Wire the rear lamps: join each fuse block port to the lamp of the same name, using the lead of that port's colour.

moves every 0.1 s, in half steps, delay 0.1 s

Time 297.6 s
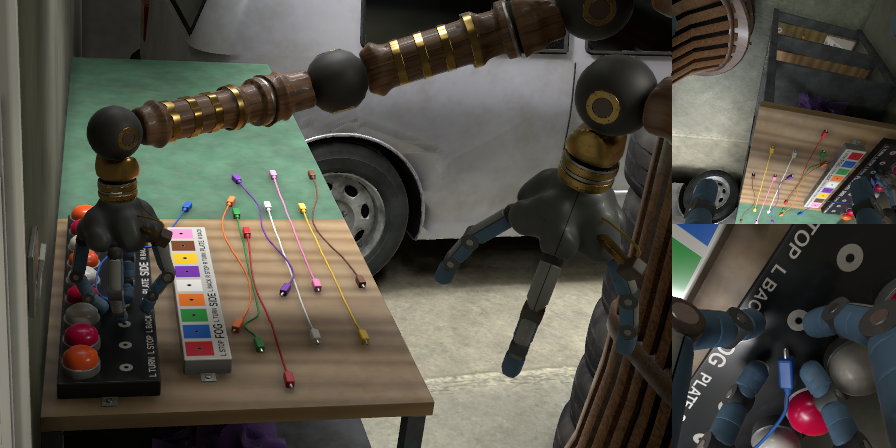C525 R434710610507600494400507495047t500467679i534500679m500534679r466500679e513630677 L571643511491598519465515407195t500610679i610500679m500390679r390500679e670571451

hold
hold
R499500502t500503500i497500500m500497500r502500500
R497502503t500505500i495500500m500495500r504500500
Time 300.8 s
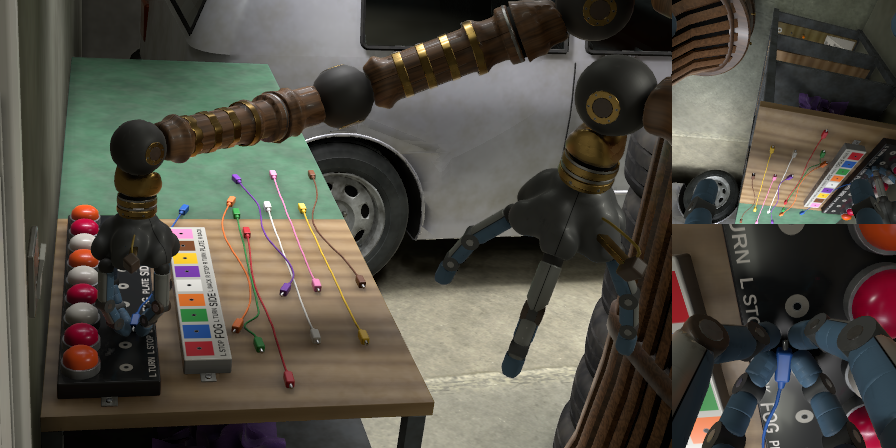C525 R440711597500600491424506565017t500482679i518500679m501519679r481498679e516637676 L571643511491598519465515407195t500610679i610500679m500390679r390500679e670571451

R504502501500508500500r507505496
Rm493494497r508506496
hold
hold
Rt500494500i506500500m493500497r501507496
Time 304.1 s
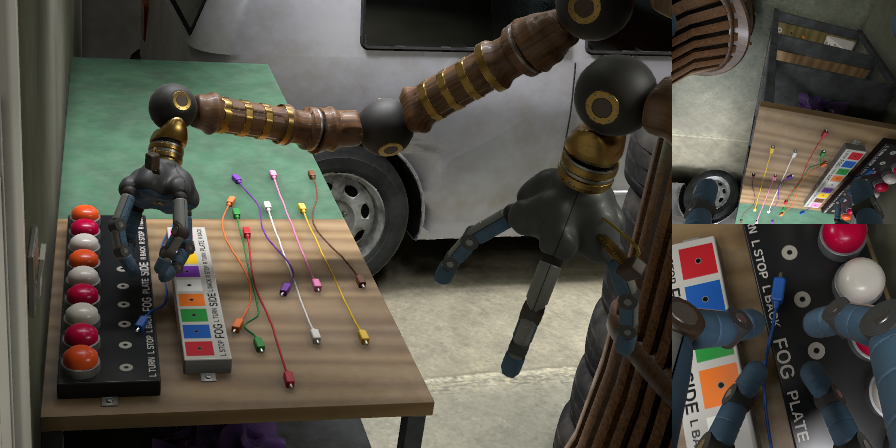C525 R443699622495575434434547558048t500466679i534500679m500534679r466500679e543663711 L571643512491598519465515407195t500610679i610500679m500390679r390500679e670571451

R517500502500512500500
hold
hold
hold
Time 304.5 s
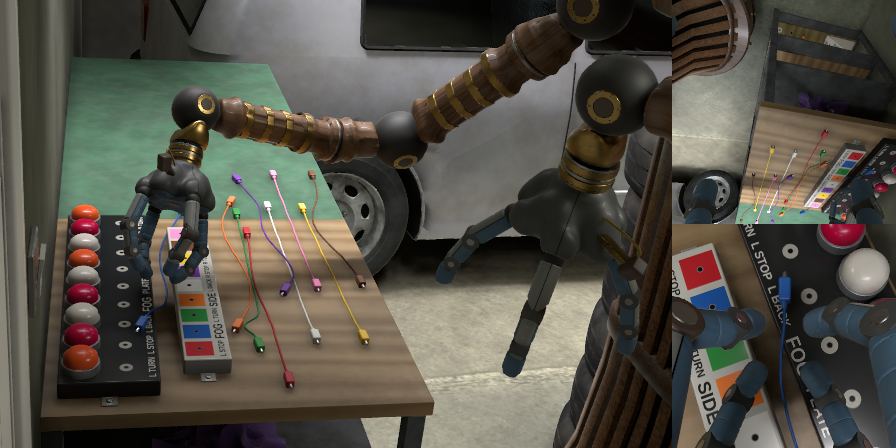C525 R446699622490575434438547563048t500466679i534500679m500534679r466500679e546666711 L571643511491598519465515407195t500610679i610500679m500390679r390500679e670571451

hold
R497510472496500501500t500502500i498500500m500498500r502500500e491496488
R494522440492500502500t500504500i496500500m500495500r505500500
R492530426492500500500t500504500
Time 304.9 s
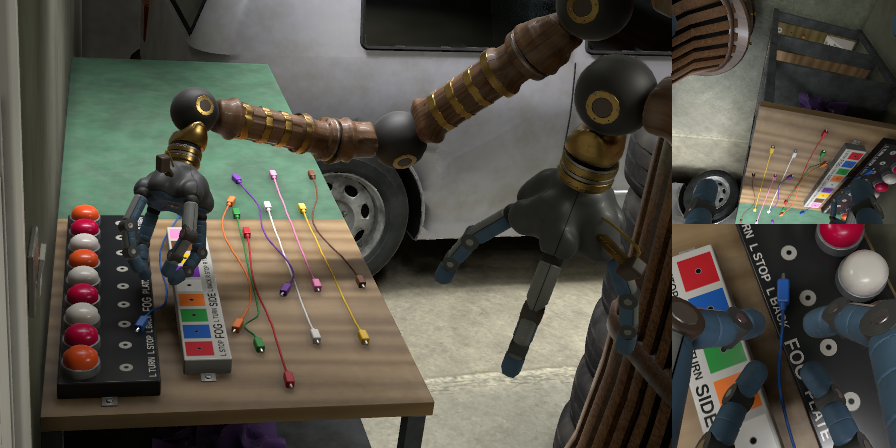C525 R445701618490573433438548562046t500467679i533500679m500533679r467500679e545666708 L571642512491598519465515407195t500610679i610500679m500390679r390500679e670571451

R491532430492500502500t500504500i495500500m500495500r505500500
R494530448t500504500i495500500m500495500r505500500
R497526470t500504500i495500500m500495500r505500500
R499518488t500504500i495500500m500495500r505500500
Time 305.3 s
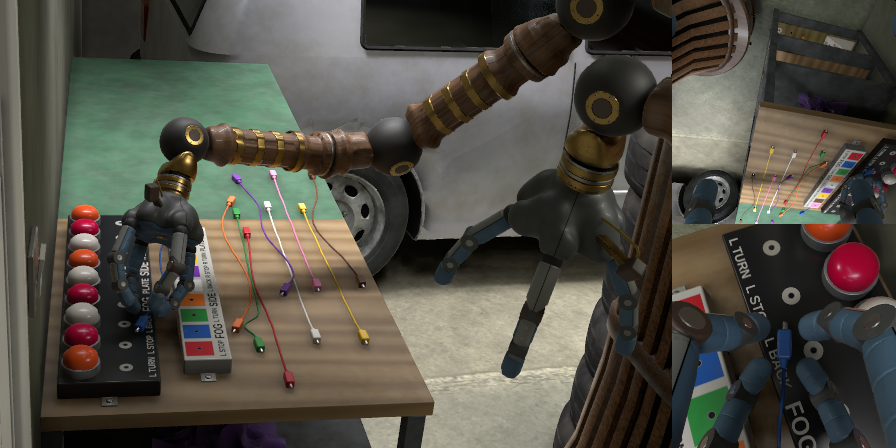C525 R443707604490571430438550560035t500473679i527500679m500527679r473500679e543667701 L571643511491598519465515407195t500610679i610500679m500390679r390500679e670571451

R502514500t500504500i495500500m500495500r505500500
Rt500504500i495500500m500495500r505500500
R502504501t500504500i495500500m499496500r504501500
Rt500504500i495500500m499500500r500501500
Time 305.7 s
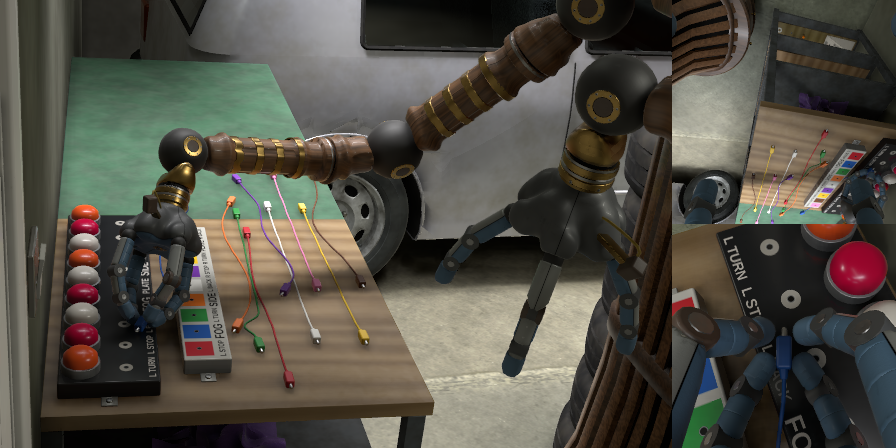C525 R442710604489570430438550560024t500478679i522500679m501521679r479499679e543667701 L571643512491598519465515407195t500610679i610500679m500390679r390500679e670571451

Rt500504500i495500500
Rt500504500i495500500
Rt500505501i494500500
Rt500505501i494500500
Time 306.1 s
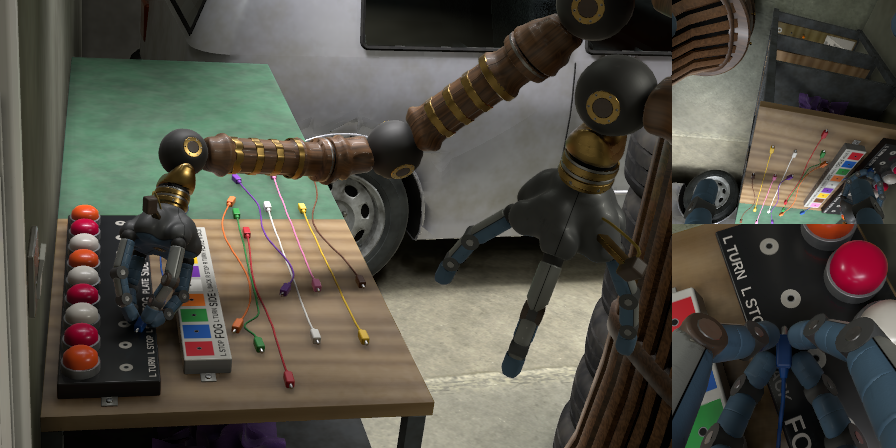C525 R442710604489571430438550560018t500483679i516500679m502520678r480498678e543667700 L571643511491598519465515407195t500610679i610500679m500390679r390500679e670571451

Rt500505500i494500500
R502500501502500500500t500497499i504500499m498497501r503502501
R502498501510496498500
R502496501518492496500m497497501r503503501e463466499
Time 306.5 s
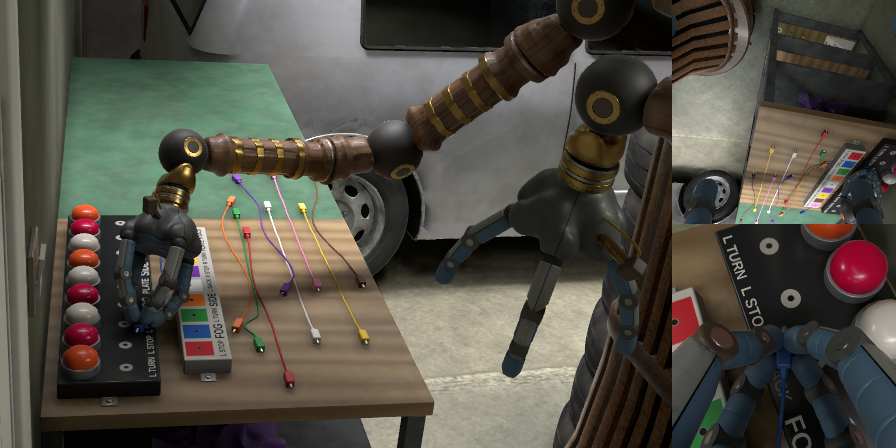C525 R442710604489572431438549561015t500485679i513501679m502520679r481498679e542666700 L571643512491598519465515407195t500610679i610500679m500390679r390500679e670571451

R501492506526490496500m497497500r503503500
R500488510530488497500m496496499r503504499
R501484512533486498500r504504498
R503484514534486498500
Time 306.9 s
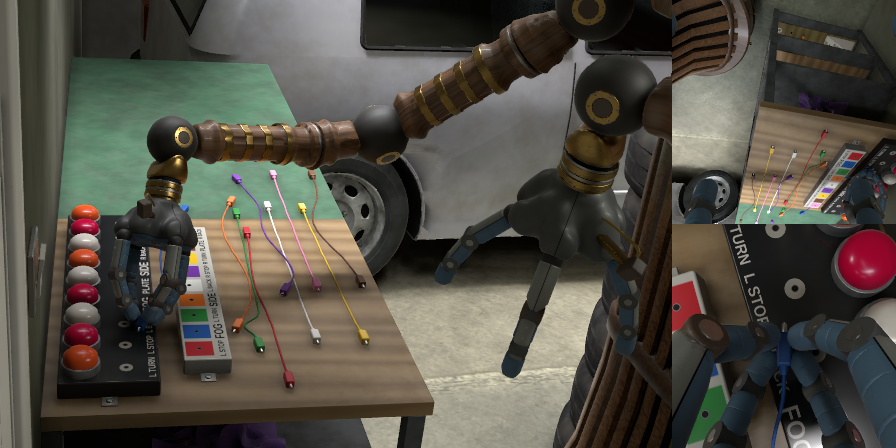C525 R443709605496584446434539564018t500482679i517501679m501520681r480499681e532657699 L571643511491598519465515407195t500610679i610500679m500390679r390500679e670571451

R499482515535488500500m496495497r505504497
R497484513535488500500
R495484512533488500500r505504497e455440468
R495486512533486502500m495494497
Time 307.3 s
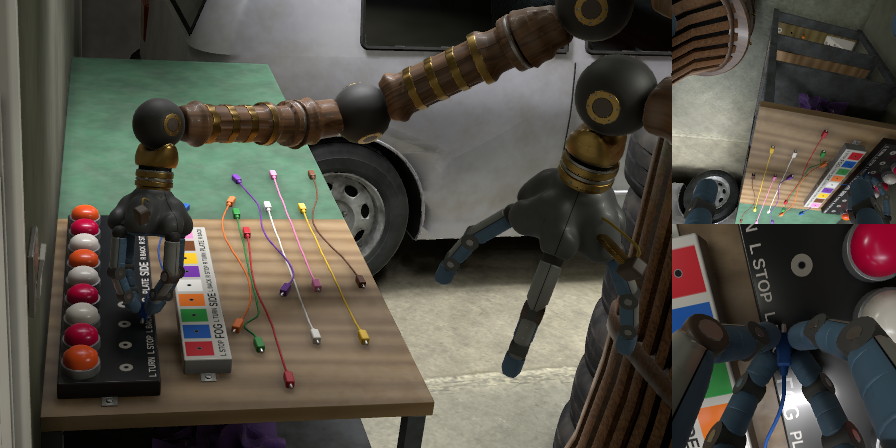C525 R442706608501595469428522566017t500482679i517501679m501519680r481499680e523645694 L571643512491598519465515407195t500610679i610500679m500390679r390500679e670571451

R492486510533486502500m495494496r506505496
R490488509533488502500
R488488509534488504500
R488490509534488506500
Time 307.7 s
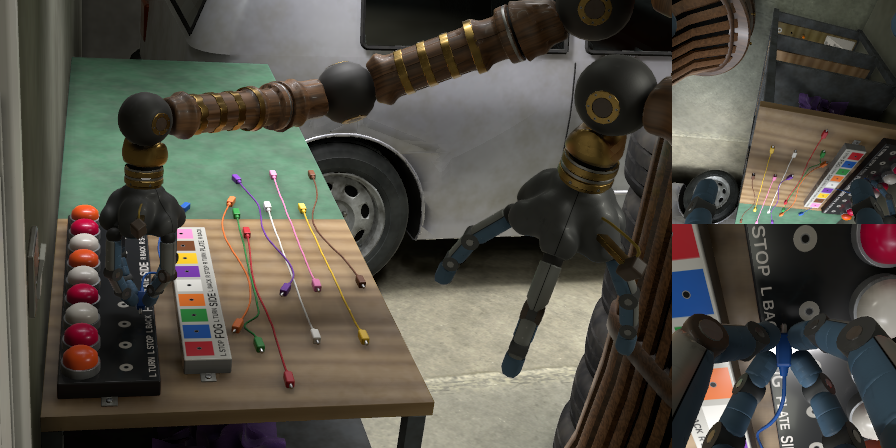C525 R440704611501600494421505561017t500482679i517501679m501519679r481499679e516635685 L571643512491598519465515407195t500610679i610500679m500390679r390500679e670571451

R488492509532488507500m494493496r507505497
R490494509532486507500r507506497
R487494507533486509500m494493497
R489498507533488509500r508506497e489468437
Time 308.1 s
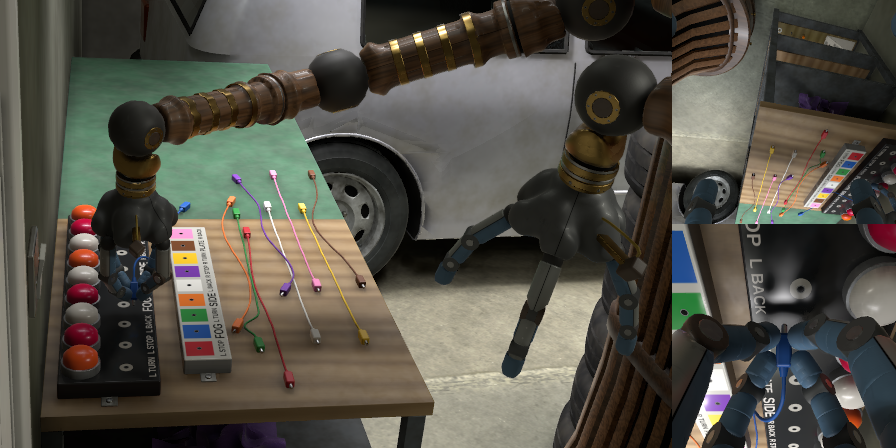C525 R437703614496598519416487552017t500482679i517501679m501519679r481499679e512628674 L571643512491598519465515407195t500610679i610500679m500390679r390500679e670571451

R491506506533488509500e495474437
R495510503531488511500m494492496
R500512500531488511500r509506496
R504510501529488511500m493491495
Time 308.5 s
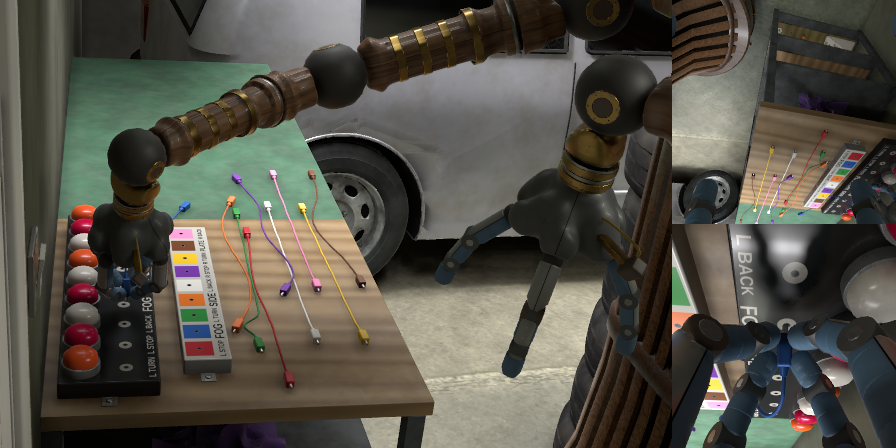C525 R434704615487590541413470539018t500482679i517501679m501520679r481499680e512625663 L571643511491598519465515407195t500610679i610500679m500390679r390500679e670571451

R504506501523490509500r509507495
R502504501514494507500
Rm493490496
R502500501502498501500r509507495
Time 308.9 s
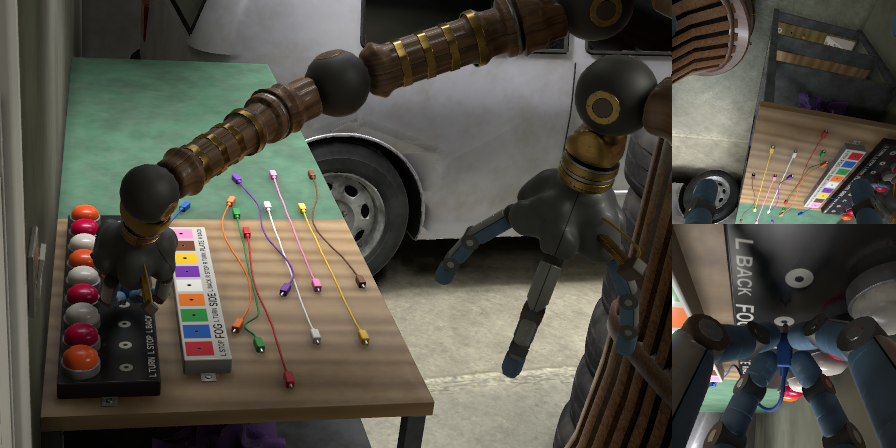C525 R434706615479582553413460528017t500482679i517501679m501519679r481499679e513625658 L571643511491598519465515407195t500610679i610500679m500390679r390500679e670571451

hold
Rm492490495r510507495
Rm492489494
R504500507r510508494
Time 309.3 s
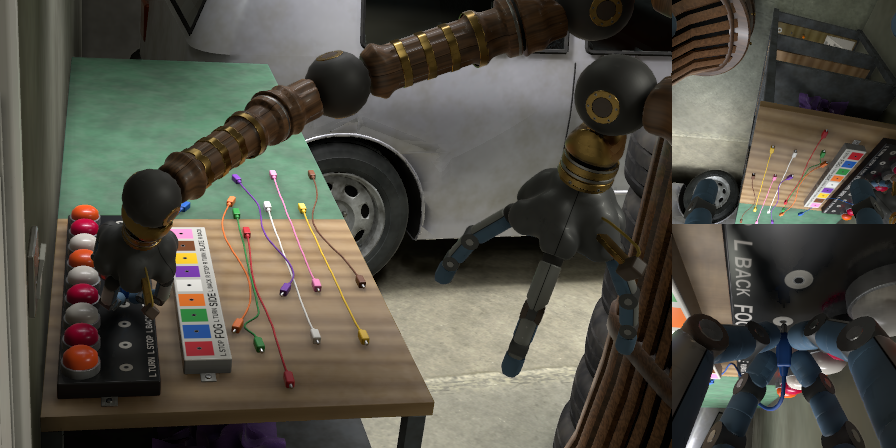C525 R434706615478582554413459527017t500482679i517501679m501519680r481499680e513625657 L571643512491598519465515407195t500610679i610500679m500390679r390500679e670571451

R501502514
R500504516r511508494
R501506512
R500506508m491489494
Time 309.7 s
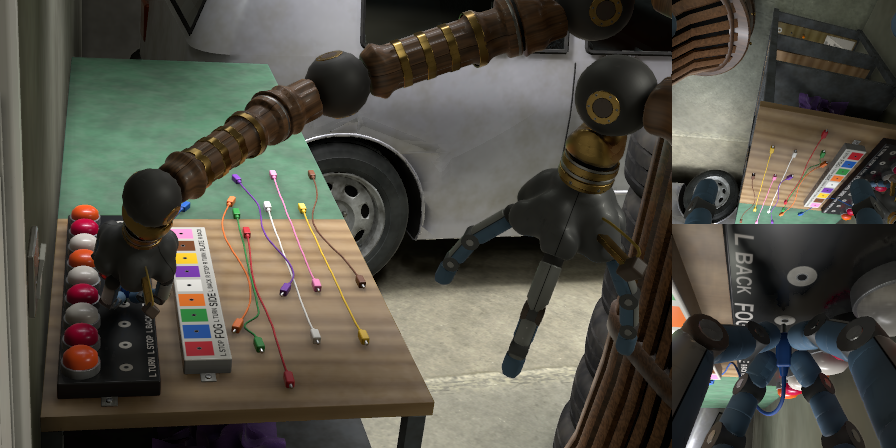C525 R434707617479582553413459527017t500482679i517501679m501519680r481499679e513626659 L571643512491598519465515407195t500610679i610500679m500390679r390500679e670571451

R499504506
R501504506m491489493r512509494
R501506506
R503504503496500499500
